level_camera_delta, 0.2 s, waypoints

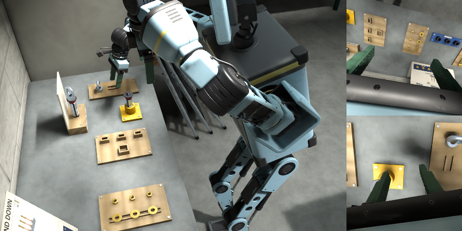R -284 963 1321, -25 96 -13, -48 -1 88, 57. L -93 595 880, 0 100 1, 22 1 -98, 110. Base. Camera 1109, -2 66 75, 100 3 0

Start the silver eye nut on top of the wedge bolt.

R479510521505462494500 L500500500 B500500500
